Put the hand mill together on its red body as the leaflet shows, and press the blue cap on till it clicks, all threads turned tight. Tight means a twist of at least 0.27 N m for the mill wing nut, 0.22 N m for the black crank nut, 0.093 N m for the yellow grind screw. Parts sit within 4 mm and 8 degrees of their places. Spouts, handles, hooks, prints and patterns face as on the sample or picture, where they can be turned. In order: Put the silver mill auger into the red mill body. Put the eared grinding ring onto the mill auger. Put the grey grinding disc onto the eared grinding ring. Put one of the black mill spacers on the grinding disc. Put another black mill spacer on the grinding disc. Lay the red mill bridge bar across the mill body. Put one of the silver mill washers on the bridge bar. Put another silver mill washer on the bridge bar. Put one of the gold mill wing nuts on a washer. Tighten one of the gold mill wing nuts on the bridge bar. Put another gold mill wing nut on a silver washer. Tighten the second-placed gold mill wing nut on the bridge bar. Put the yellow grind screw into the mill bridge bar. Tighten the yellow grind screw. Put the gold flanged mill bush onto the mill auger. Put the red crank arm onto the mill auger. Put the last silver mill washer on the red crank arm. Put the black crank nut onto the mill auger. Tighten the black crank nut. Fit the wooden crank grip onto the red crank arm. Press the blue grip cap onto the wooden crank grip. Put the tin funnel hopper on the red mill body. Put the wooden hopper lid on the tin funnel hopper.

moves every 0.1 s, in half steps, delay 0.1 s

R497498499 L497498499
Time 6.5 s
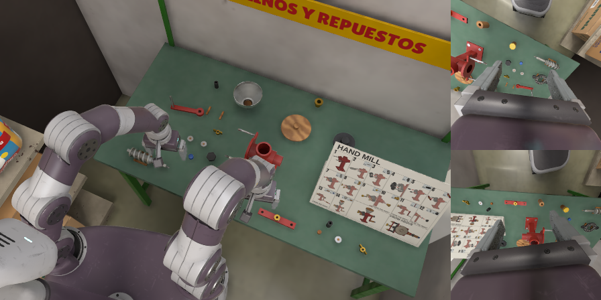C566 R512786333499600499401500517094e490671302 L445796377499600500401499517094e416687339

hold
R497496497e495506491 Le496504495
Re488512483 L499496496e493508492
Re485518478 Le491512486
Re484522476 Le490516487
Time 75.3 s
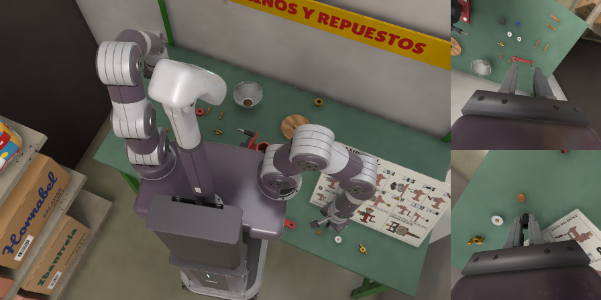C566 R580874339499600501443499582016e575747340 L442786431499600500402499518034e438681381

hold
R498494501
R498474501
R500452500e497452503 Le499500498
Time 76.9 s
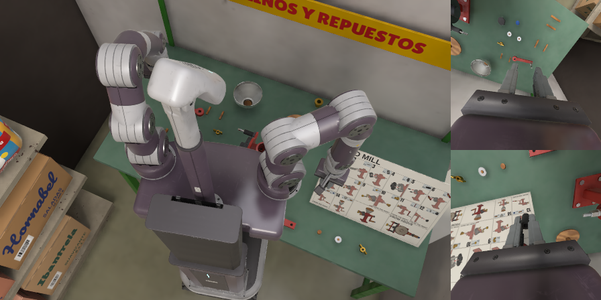C566 R572834366498600499408499538016e564707363 L441786431499600500402499517034e438682380

R458504593499438503500
R453506597501438502500
R451504605509440495500
R448502608517442488500
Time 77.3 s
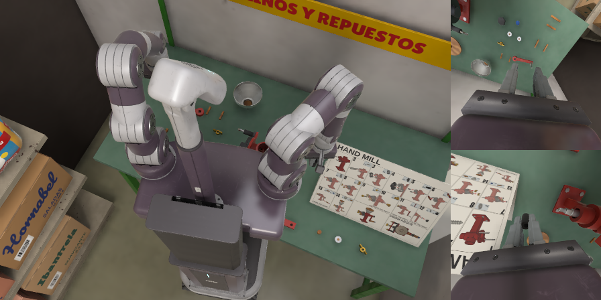C566 R564834385497600497400497494016e559708381 L442786431499600500402499518034e438682380

R456498595521442474500
R466494580520444462500
R477490562511444455500
R483490547501446449500
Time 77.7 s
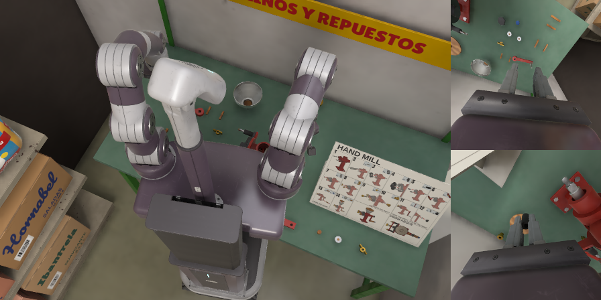C566 R556835405513599510412516455016e546709394 L441786431499600500402499517034e438682380

R487490538495450445500e445512538 Le500494506
R487490533490456442500
R486486529489466438500
R487484527487476437500
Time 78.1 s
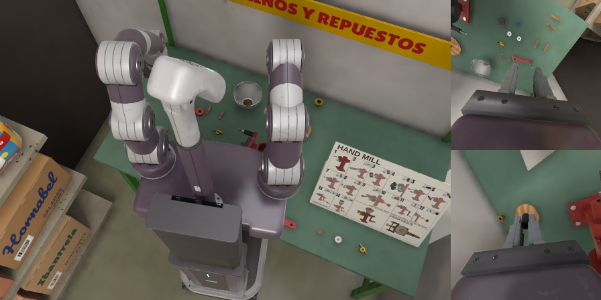C566 R553833414544588517445541427016e528713405 L441786431499600500402499518034e438681381

R489482524490490440500
R488480521490504442500
R488478516494520447500
R487478512500534454500
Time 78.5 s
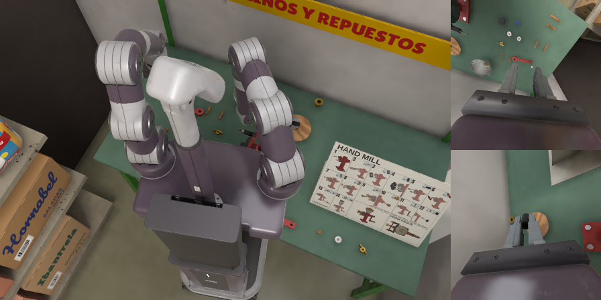C566 R551829420576563516473552419016e506723413 L441787431499600500402499518034e438681381

R487478506505546461500
R488480502504554467500
R489480499504554467500
R489478499501550464500
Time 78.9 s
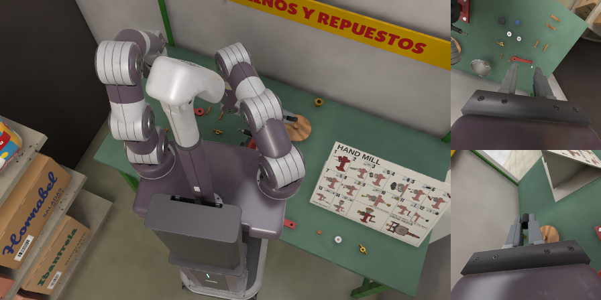C566 R548824422592538490467560428016e499734418 L441787431499600500402499518034e438681381

R491478499498538461500e504568534 Le500502500
R495480497493526458500
R499484498493516464500
R502488499494510473500
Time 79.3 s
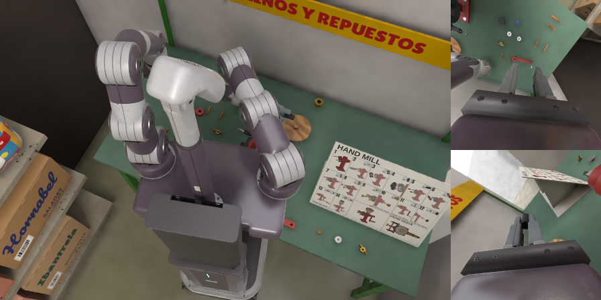C566 R545820422592512463465568436016e499748424 L441787431499600500402499518034e438681380

hold
R503498497
hold
hold
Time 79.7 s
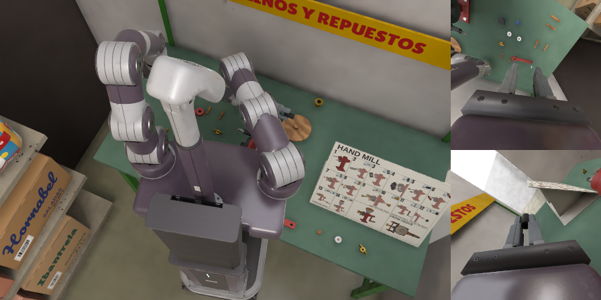C566 R545818422591499459471570435016e500754425 L441787431499600500402499518034e438681380

hold
hold
hold
R503498497
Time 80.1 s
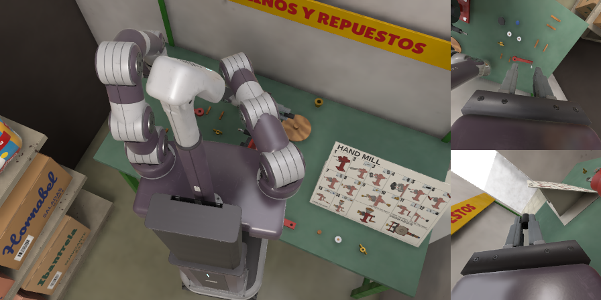C566 R545819422591500459471570435016e500754425 L441787431499600500402499518034e438681380

hold
hold
hold
B499502500
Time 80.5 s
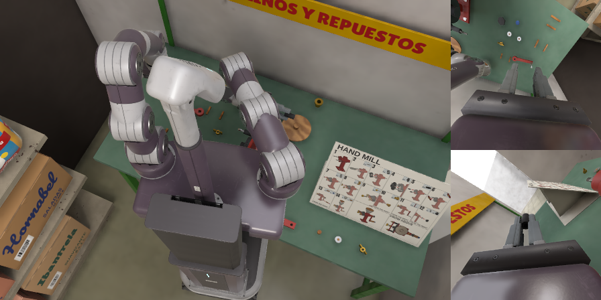C566 R545818422591500459471570435016e500754425 L441787431499600500402499518034e438681380

B496509500
R501500497499500498500 B491520500
B486531500
B481540500
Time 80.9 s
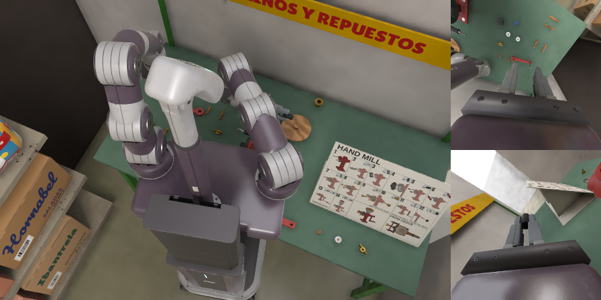C566 R543819421591500459471570435016e496754424 L439786430499600500402499517034e434681379

B477548500
B475555499
R499498498 B473559499
B472561500
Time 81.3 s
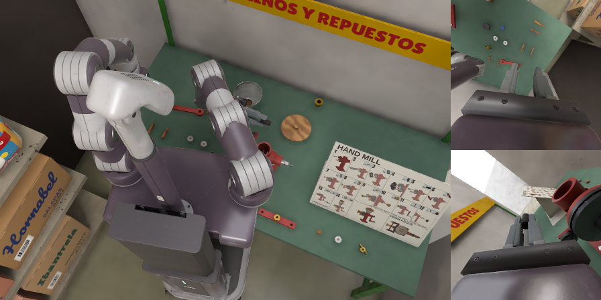C566 R521819415591499459471570435016e476754418 L417786424499600500402499518034e413681374

B471562500
B472561500
B474557499
B476552500
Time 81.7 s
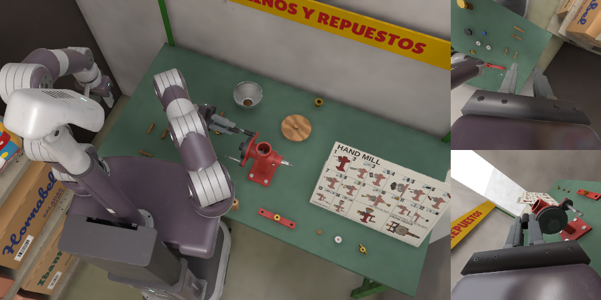C566 R493819408591499459471570435016e448755411 L389787417499600500402499518034e386681367

B479545500
B483536500
B488526500
B493516500
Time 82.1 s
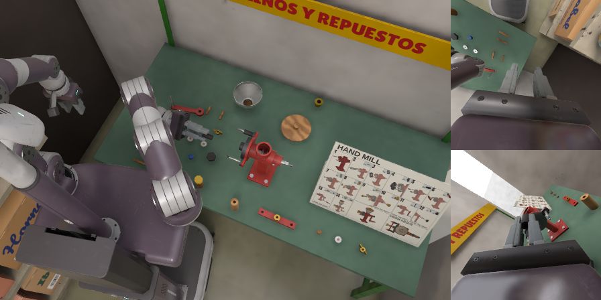C566 R472818403591499459471570435016e428755406 L368787412500600500402500518034e366681362

hold
R504500501
hold
hold
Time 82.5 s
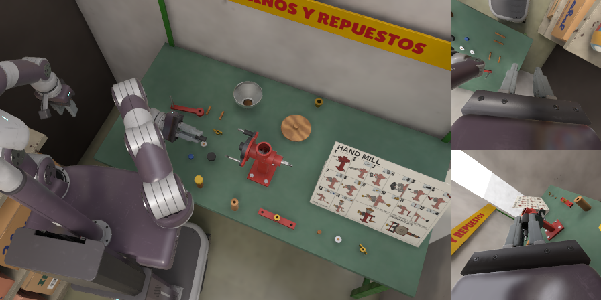C566 R468819402591499459471570435016e424754405 L364786411499600500402499518034e361681361

hold
hold
hold
hold
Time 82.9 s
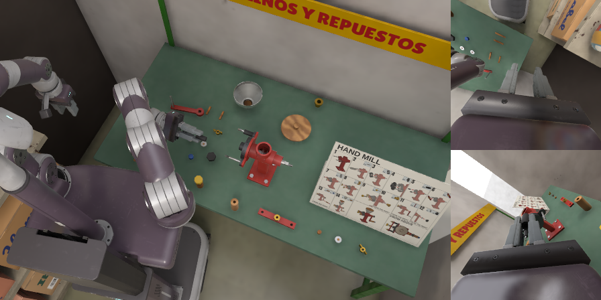C566 R468818402591499459471570435016e423754405 L364787411499600500402499518034e361681361

hold
hold
hold
hold
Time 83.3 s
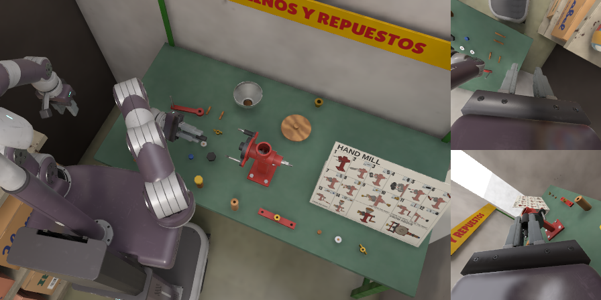C566 R469819402591499459471570435016e424755405 L365787411499600500402499518034e361681361

hold
hold
hold
hold
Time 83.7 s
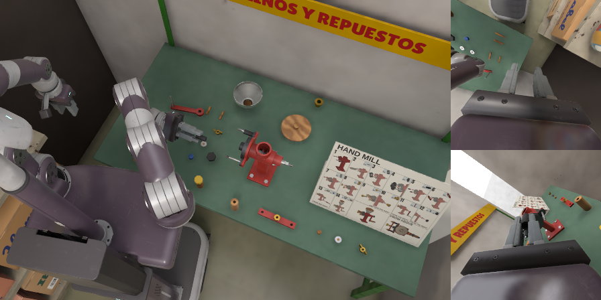C566 R468818402591499459471570435016e423754405 L364787411499600500402499518034e361681361

R507516496500496500500
R515536493500494500500
R526556490500492500500
R535570485503494501500
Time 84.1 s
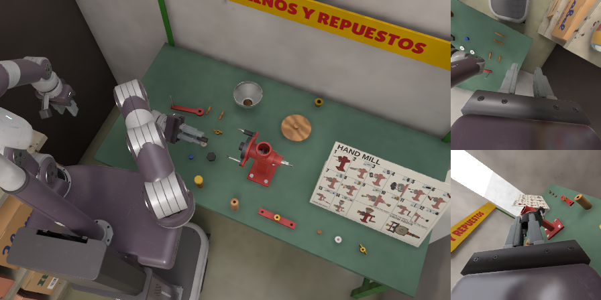C566 R470822401592498460473570434016e424758405 L364787411499600500402499518034e361681361

R544570480
R547558477501502502500
R543538478501504502500
R534518481501506502500
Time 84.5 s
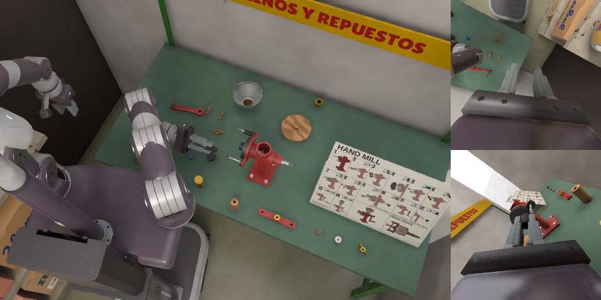C566 R478836398592499462474570434016e428770406 L364787411499600500402499518034e361681361

R519506488
hold
hold
hold
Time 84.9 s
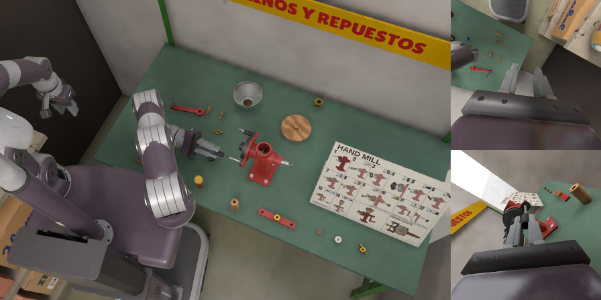C566 R483839395591500459471570435016e432772407 L365787411499600500402499518034e361681361

hold
hold
hold
hold
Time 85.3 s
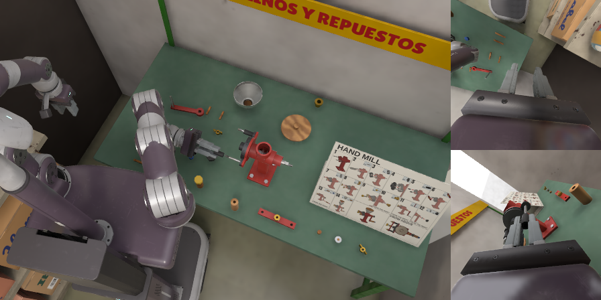C566 R482839395591500459471570435016e432772407 L364787411499600500402499518034e361681361

R503498497
R508498498
R511498496
R511498495
